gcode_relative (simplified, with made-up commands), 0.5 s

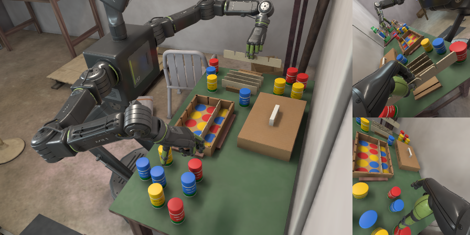R 451 -360 182, 0 0 -100, 65 76 0, 96, tips 15 -12 123, 24 105 124, 6 106 125, -10 40 67, -22 39 60. L 469 392 115, 0 -6 -100, 10 99 -6, 0, tips 15 -39 124, 23 -52 125, 6 -52 125, -9 -40 59, -21 -39 54. Base. Camera 750 -857 821, -39 65 -65, 89 44 -10

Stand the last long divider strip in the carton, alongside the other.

T2 G91 G1 X-20.6 Y-83.2 Z19.0 A-0.2 B0.4 C18.1 S0.1
T2 M100 (ring) -0.9 -1.5 -1.2
T2 M100 (little) -0.4 -1.1 -1.1
